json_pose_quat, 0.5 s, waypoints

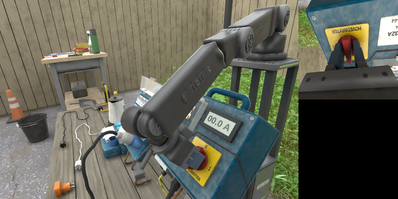R 474 144 373, -69 4 -73, -1 -100 -5, 24. Camera 695 407 654, -38 -86 -35, -90 43 -7
{"arm": {"position": [0.474, 0.144, 0.373], "rotation": [0.026, -0.929, -0.006, 0.370], "gripper": 0.024}}

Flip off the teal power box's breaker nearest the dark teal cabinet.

{"arm": {"position": [0.482, 0.142, 0.384], "rotation": [0.034, -0.934, -0.003, 0.356], "gripper": 0.046}}
